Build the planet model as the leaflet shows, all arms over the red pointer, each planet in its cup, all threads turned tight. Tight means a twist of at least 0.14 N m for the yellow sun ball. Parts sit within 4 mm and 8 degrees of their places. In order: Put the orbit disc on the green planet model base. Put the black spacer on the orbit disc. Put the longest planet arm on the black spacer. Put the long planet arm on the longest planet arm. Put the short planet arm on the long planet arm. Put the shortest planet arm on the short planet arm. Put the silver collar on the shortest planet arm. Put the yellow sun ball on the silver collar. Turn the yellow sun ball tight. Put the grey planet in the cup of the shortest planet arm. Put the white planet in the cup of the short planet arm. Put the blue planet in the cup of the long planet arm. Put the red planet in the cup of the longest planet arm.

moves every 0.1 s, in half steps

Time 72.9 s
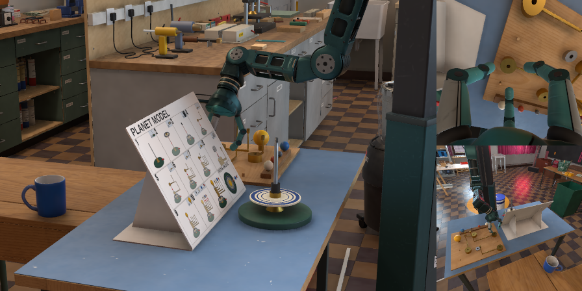C516 R503638746491600502544502590060t500462652i533519652m467519652e577576732

R498538502493504477500
R500520502495504487500
R500506500
hold
hold
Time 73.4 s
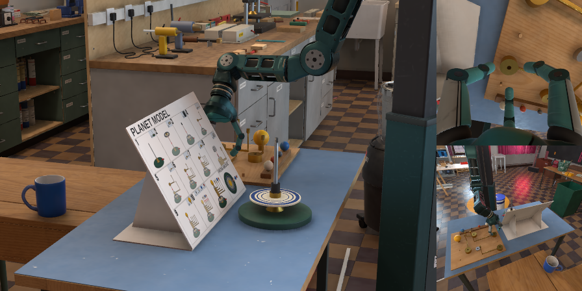C516 R503642746500600499546501589060t500462652i533519652m467519652e570574735

hold
R500518500500498500500
R502536500502496500500
R502538500
R500534500500498500500
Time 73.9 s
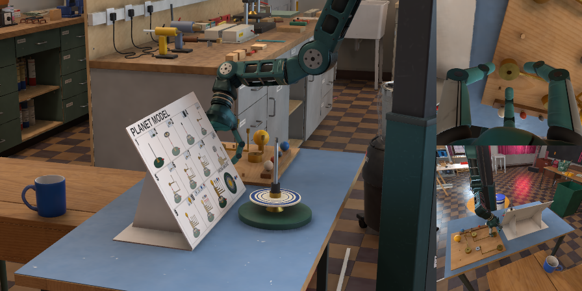C516 R503649746500600500544500590060t500462652i533519652m467519652e569573735

R500530500
R500524500
R502514500
hold
R500500500
hold
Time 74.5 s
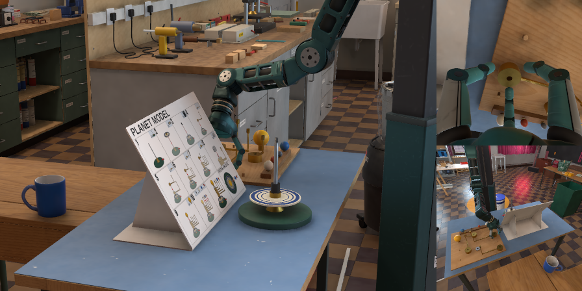C516 R504653746500600500544500590060t500462652i533519652m467519652e567572736

Rt500502500i498499500m502499500
Rt500508500i493496500m507496500
Rt500512500i490494500m510494500
Rt500512500i490494500m510494500
Rt500512500i490494500m510494500
Rt500502499i498499499m502499499
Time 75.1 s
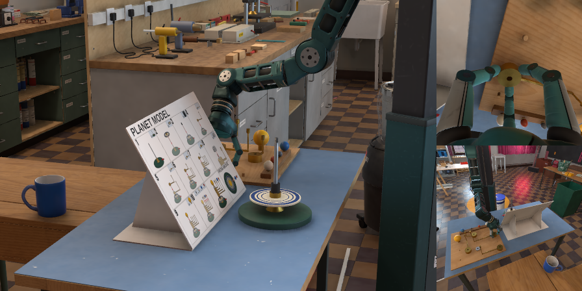C516 R503653746500600500544500590038t500473653i524514653m476514653e567572736

Rt500506497i492496496m508495496
Rt500511494i486492492m514492492
Rt500512494i485491492m515491492
R500490500i486492493
R500480500
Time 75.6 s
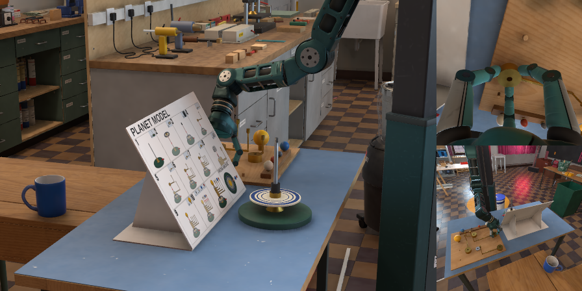C516 R503653746500600500544500590036t500474652i523513651m477513652e567572736

R500472500t500511496
R500468500
R500470500
R500472500
R500482500
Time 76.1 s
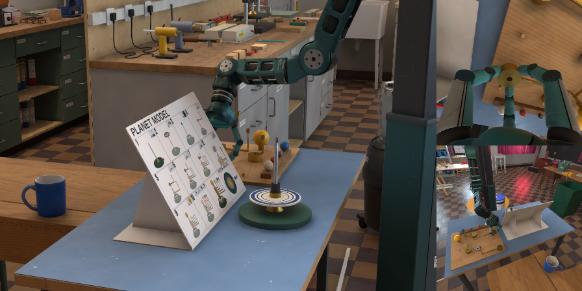C516 R503646746500600500544500590036t500474651i523513652m477513652e570573735

hold
hold
R487482505500510500500
R471464510500522502500
R458454517502530502500
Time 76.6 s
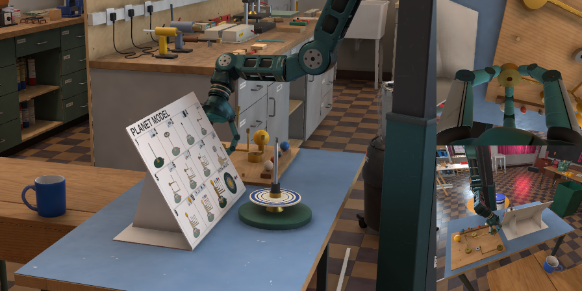C516 R501641747500600500551500586036t500474651i523513652m477513652e569573735

R451450520502534500500
R445446521500536500500
R445448521500536500500
R446456523500536500500
R448460525502536500500
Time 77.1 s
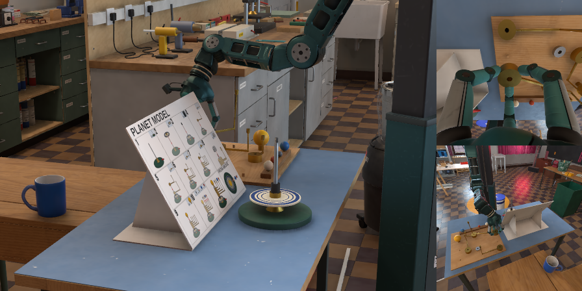C516 R486629753500600500577500564036t500474651i523513652m477513652e560569738

R468440513502532500500
R491418498500528500500
R507404484502526500500
R519402474502522498500
R527406460500518498500
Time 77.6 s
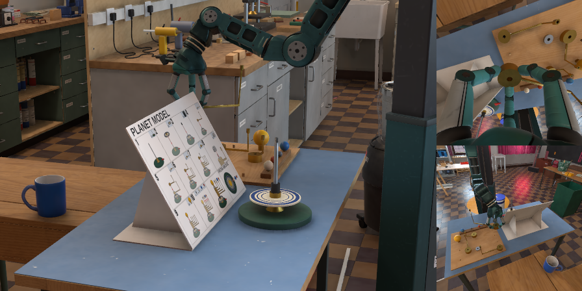C516 R483607752501600500591499542036t500474651i523513652m477513652e558568737

R530412449500514498500
R537422439501510496500
R543434432501506496500
R550446423
R552456416499498496500
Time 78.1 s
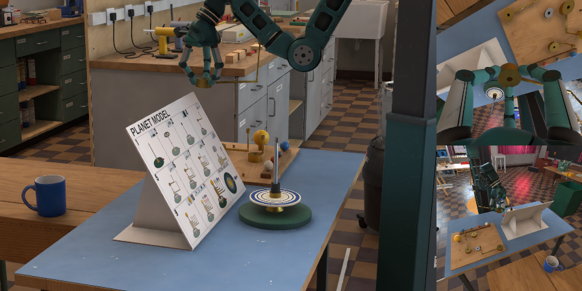C516 R494587735501600501594499534036t500474652i523513652m477513652e561570730

R556468413499492494500
R556478413501486496500
R555486411501482496500
R557492409499478496500
R557500409499472496500
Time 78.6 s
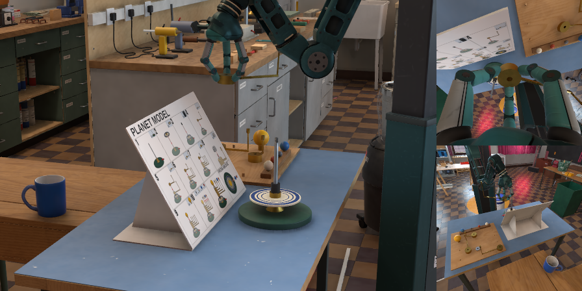C516 R508582714503600501590497543036t500474652i523513652m477513652e566573721

R557508409501470496500
R555514411501468496500
R554518414501464496500
R553524418499462496500
R551528420500462498500
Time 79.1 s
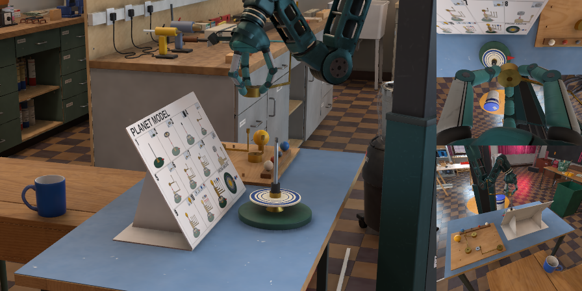C516 R524586687505600504571494570036t500474652i523513652m477513652e576576714

R548536425500462498500
R545542430502464498500
R539548439502468498500
R531550451500474498500
R518544470500482498500
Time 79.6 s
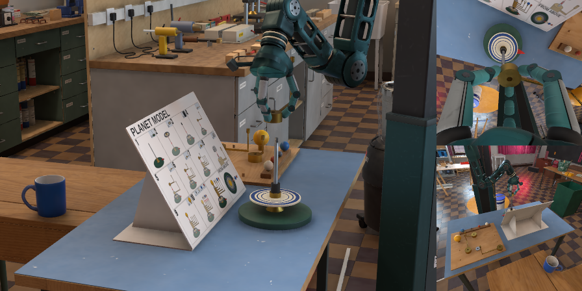C516 R536598670505600507546492589036t500474652i523513652m477513652e584577713

R509534484500490498500
R503518493
R502504500
hold
hold
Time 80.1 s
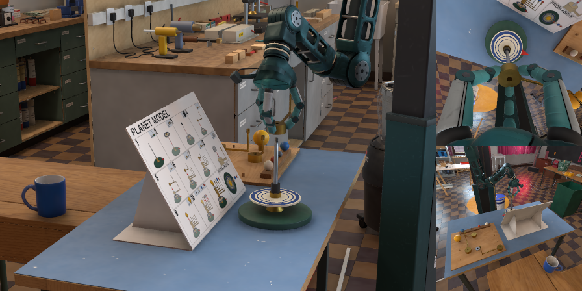C516 R537603668505600507542492591036t500474652i523513652m477513652e586578714

R500504502
R500512502
R500514502
R500512500
R500510500
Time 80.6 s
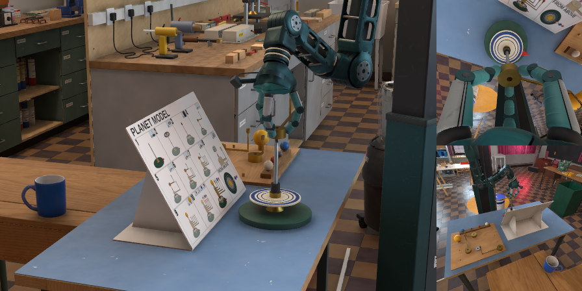C516 R537606668505600507542492591036t500474652i523513652m477513652e588578715

R500508500t500510497i486493494m515490493
R500504502
hold
R500498500t500510496i486493494m514490493
hold
R500502500i486493494m514490493
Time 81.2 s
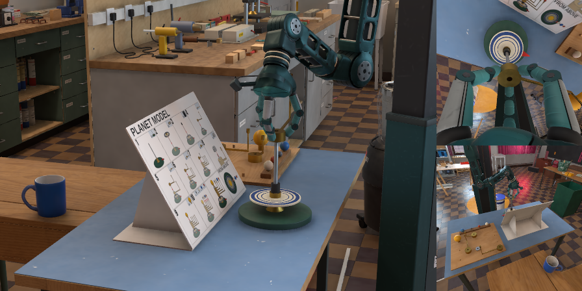C516 R537607668505600507542492591036t500474652i523513652m477513652e588578716

R502522500i486493494m514490493
R502544500i486493494m514490493
R500562500i486493494m515490493
R500570500i486493494m514490493
R500574500i486493494m515490493
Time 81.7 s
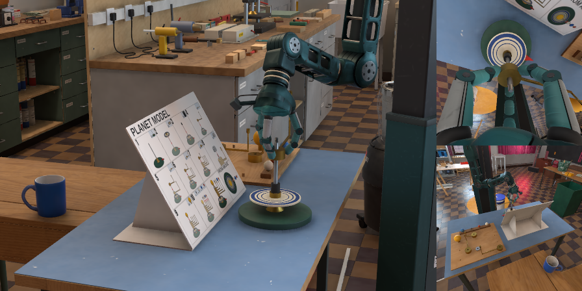C516 R537620668505600507542492590036t500474652i523513652m477513652e592579719

R500570500i486493494m514490493
R500556500i486493494m515490493
R500538500i486493494m515490493
R500518500i486493494m514490493
Ri486493494m514490493
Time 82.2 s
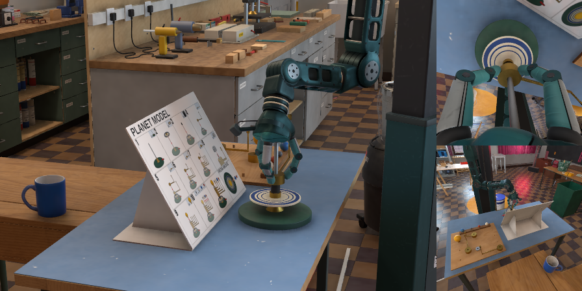C516 R537634668505600507542492590036t500474652i523513652m477513652e594579720

R500498500500500502500i486493494m515490493
Ri486493494m514490493
Ri486493494m515490493
R500500500t500508498i489495496m511492495
Rt500503499i496498499m504497499
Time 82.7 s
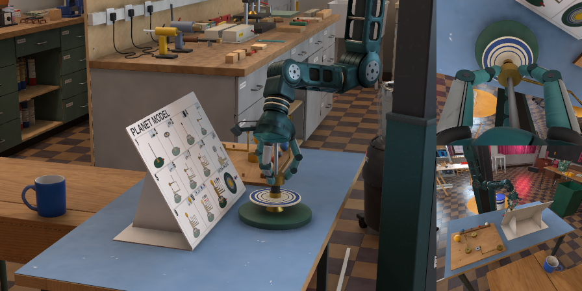C516 R537634668504600507542492590037t500474652i523514652m477514652e594579720

R500500500t500499500i501500500m499500500
R500500500t500499500
Rt500498500i501501500m499501500
Rt500497500i502501500m499501500
Rt500494500i505503500m495503500
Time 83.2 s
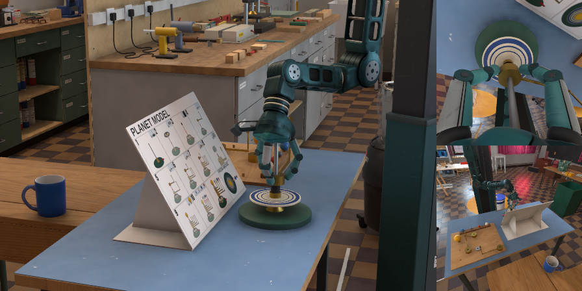C516 R537634668504600507542492590043t500471652i526515652m474515652e594579720

Rt500490500i509505500m491505500
Ri507504500m493504500
Ri505503500
R500496500i501501500
R500478500
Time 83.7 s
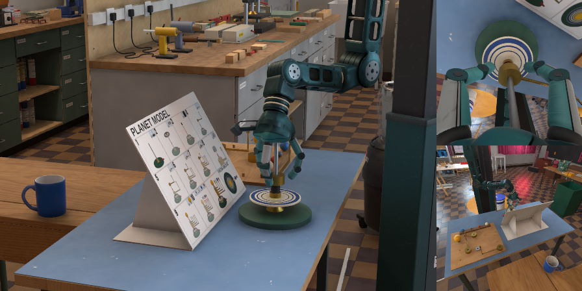C516 R537633668505600507542492590061t500462652i533519652m467519652e594579720

R500454500
R500430500
R500412500
R498402502498498500500
R497402507495498505500
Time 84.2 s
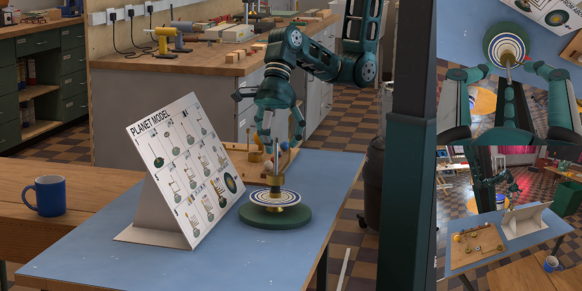C516 R537614668504600506541493591061t500461652i533519652m466519652e591579718

R489416518486500513500
R478430533480502522500
R471442547479506527500
R466450556481508528500
R463456559484510530500
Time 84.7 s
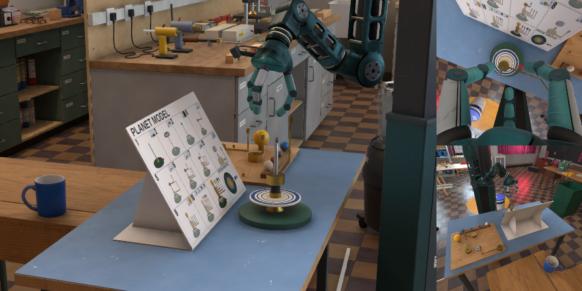C516 R529594679480597488543520588061t500461652i533519652m466519652e597579722

R457458562486512531500
R452460567490512533500
R449462570495514534500
R446464576498516531500
R445468581502516528500
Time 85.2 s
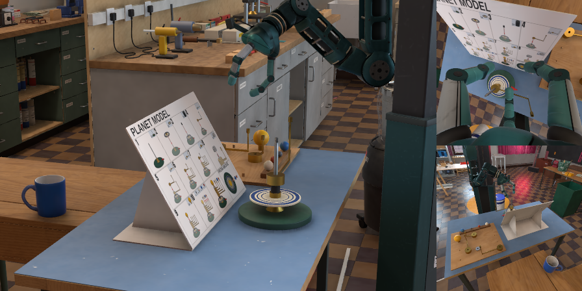C516 R516584696454587484545538581061t500461652i533519652m466519652e604578723

R441472581505516525500
R439478582508514519500
R437482582511512512500
R437486582511512506500
R437492582512512500500
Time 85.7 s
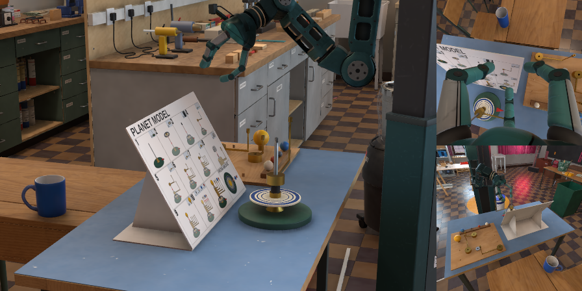C516 R497578721439580498549540577061t500461652i533519652m466519652e594579723

R438500584511510496500
R436508585510508488500
R437518582511506482500
R438530578507502476500
R442542575504500471500
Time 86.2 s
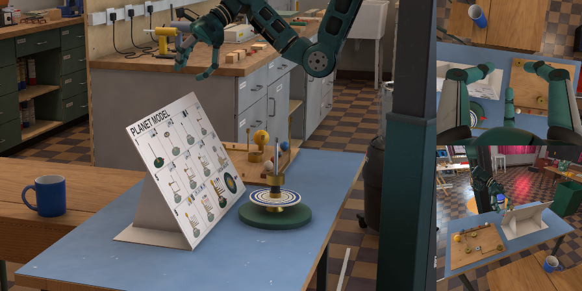C516 R480583743453588507558524578061t500461652i533519652m466519652e571574732

R448556566503498467500
R456566556501494465500
R468572541497492466500
R475576530495492466500
R484576520496490468500
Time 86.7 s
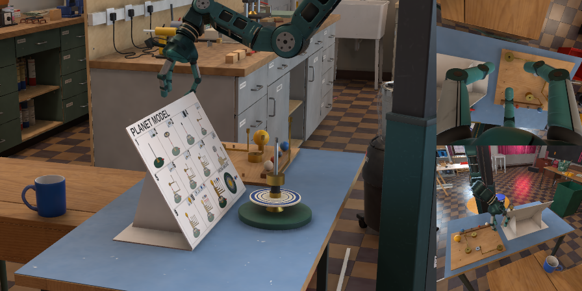C516 R471601755481598505558508581061t500461652i533519652m466519652e551563742

R488568513494490473500
R493556506495492476500
R498540502496492482500
R502520500
R502506500
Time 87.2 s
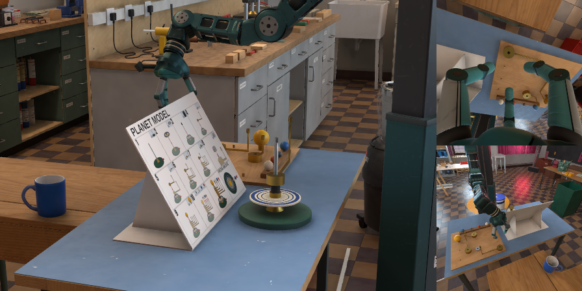C516 R470614757500600500553500585061t500461652i533519652m466519652e540553746

hold
hold
hold
hold
R500508500e498504500
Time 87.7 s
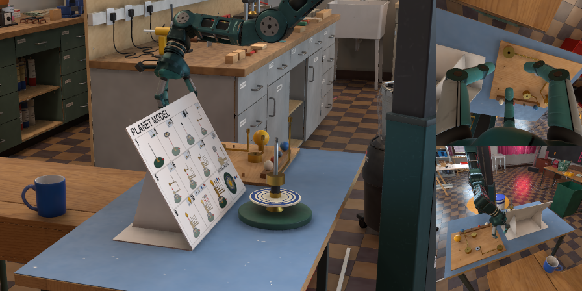C516 R470614757499600500553500585061t500461652i533519652m466519652e540553746

R500522500e498518500
R500536500e498532500
R500546500e498538500
R500546500e498538500
R500540500e498536500
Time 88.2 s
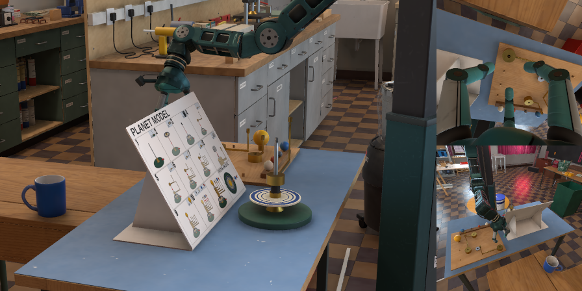C516 R470625757499600500553500585061t500461652i533519652m466519652e540561746

R500536500e498536500
R500536500e498536500
R500532500e498536500
R500532500e498536500
R500536500e498536500
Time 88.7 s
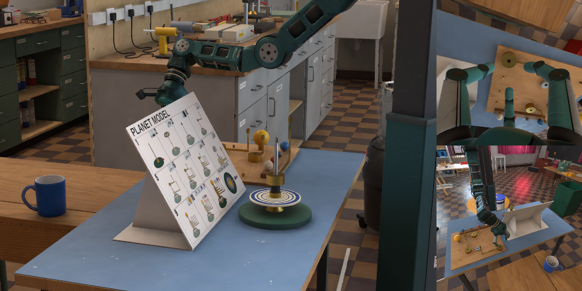C516 R470634757499600500553500585061t500461652i533519652m466519652e540571746

R500538500e498536500
R500534500e500538500
R500530500e500538500
R502524500e500538500
Re500522500
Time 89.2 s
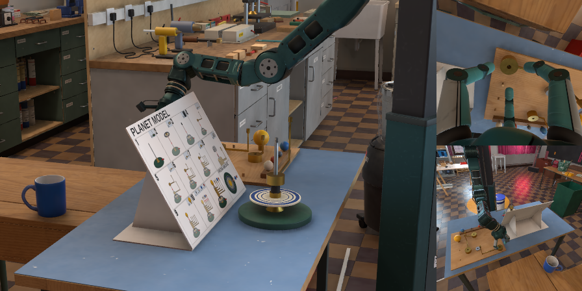C516 R470642757499600500553500585061t500461652i533519652m466519652e540581746

hold
hold
hold
hold
R500518500498500498500
R500536498
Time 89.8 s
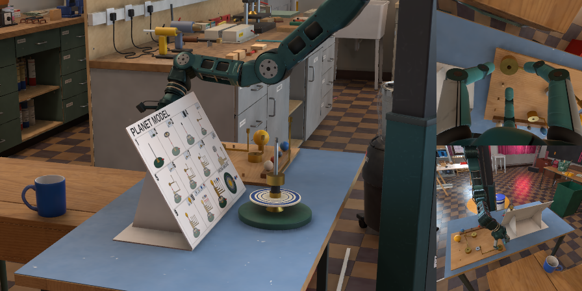C516 R470644756500600500553500585061t500461652i533519652m466519652e540581746

R498540500
R498534500
R500530500
R500526500
R500516500
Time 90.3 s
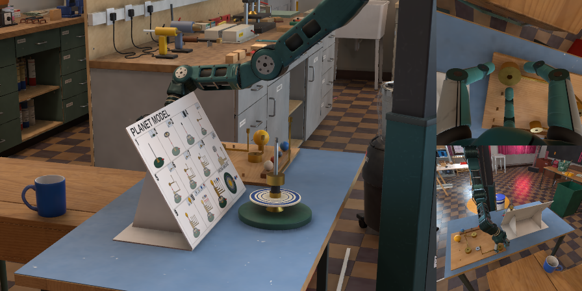C516 R470653756500600499553500585061t500461652i533519652m466519652e538579747

hold
hold
hold
Rt500505500i495497500m505497500
Rt500510500i491495500m510494500
Rt500511500i490494500m510494500
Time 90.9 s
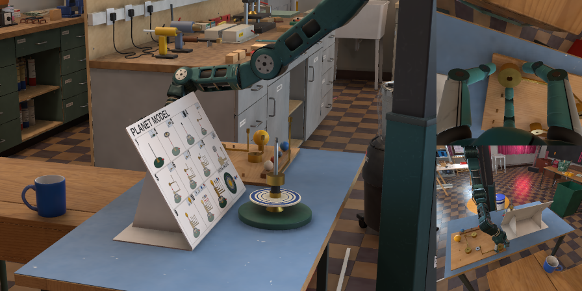C516 R470654756500600499553500585056t500464652i531518652m468518652e538579747

Rt500511500i490494500m511494500
Rt500508500i493496500
Rt500501499i496498498m504497498
Rt500504497i491495495m509495495
Rt500506496i489494494m511494494
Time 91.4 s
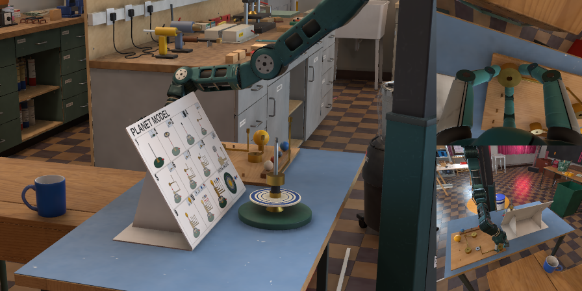C516 R470654756500600499553500585038t500473652i524514653m476514653e538579747

R500494500
R500484500
R500476500t500507498i488493495m512493495
R500470500t500508497i487492494m513492494
R500468500t500509496i485491493m515491492
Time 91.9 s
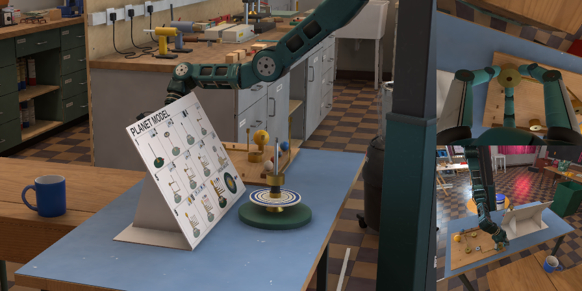C516 R470650756500600499553501585037t500474651i524514652m477513652e539580747

R500470500m515491493
R500478500t500509497
R500488500
hold
hold
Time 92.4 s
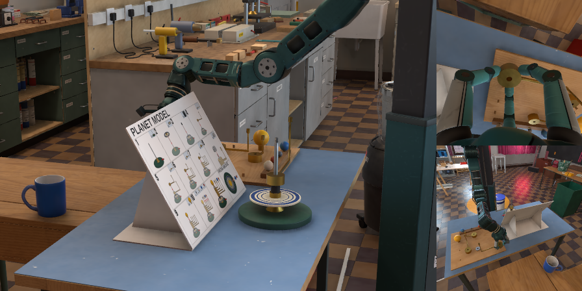C516 R470646756500600499553501585037t500474651i524514652m477513652e540581746

R500494500
R500482500e500486498
R502466500e500468498
R502452500502502500500e500458498
R502444500e500456498
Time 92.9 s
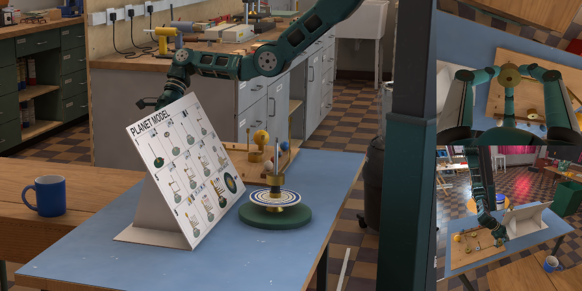C516 R470639757500600500553500585037t500474651i524514652m477513652e540575746

R500444498500500500500e500456500
R500452500e498458500
R500458500e500460500
R500460500e500460500
R502460500e500458500
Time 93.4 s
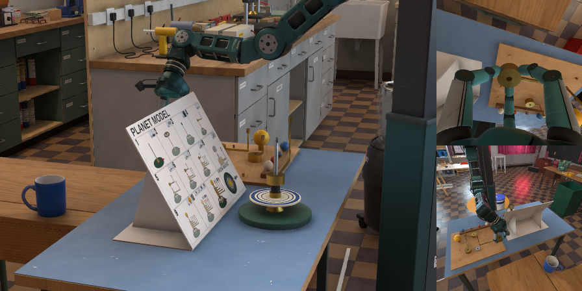C516 R470626756500600500553500585037t500474651i524514652m477513652e540564746

R502466500e498456500
R500482500e498468500
R500494500
hold
hold
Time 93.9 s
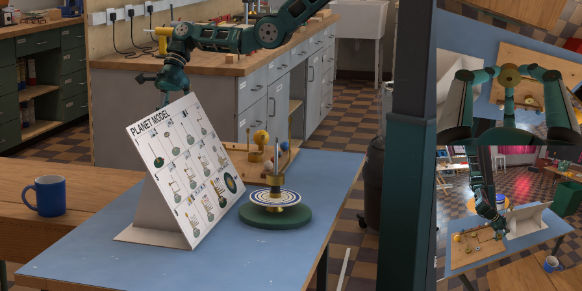C516 R470622756500600500553500585037t500474651i524514652m477513652e540557746

hold
R508484500500514500500
R520474500500530500500
R533484499500536500500
R538502498502536500500
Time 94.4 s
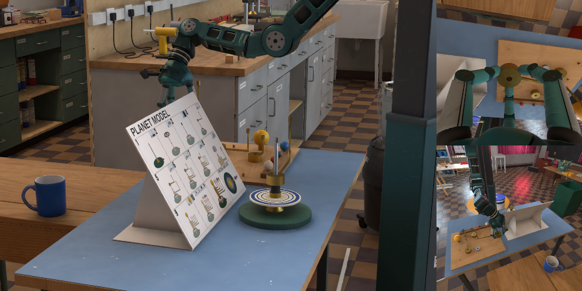C516 R474619756500600499568500574037t500474651i524514652m477513652e546564744

R538516498502538500500
R534524497500538500500
R524516497500534500500
R518498496500528500500
R524458487502518500500
